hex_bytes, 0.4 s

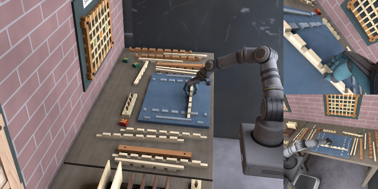R 259 1048 1637, 1 100 6, -98 0 21, 20, tips 13 23 104, 17 56 105, 3 55 105. Base. Camera 1072, -1 54 84, 100 2 0

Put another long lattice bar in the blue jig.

8A584268681380D8E5BFC800800800800800800800800800800800800
